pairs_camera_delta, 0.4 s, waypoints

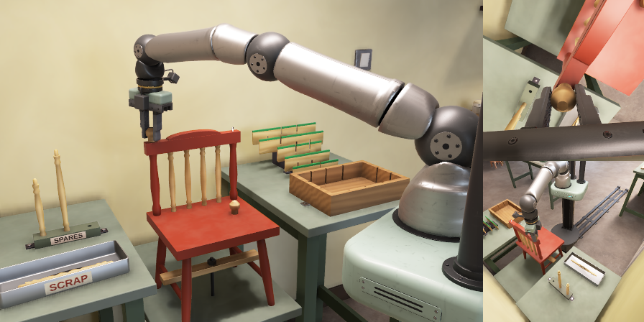R -243 -71 1224, -5 94 34, 86 21 -46, 28. Base. Camera 585, -1 -95 -30

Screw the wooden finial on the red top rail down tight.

position x=+0 y=+0 z=+0 rotation rx=-3.1 ry=+47.8 rz=+18.2 grip=-6 | base forward=+0 left=+0 turn_left=+0.0
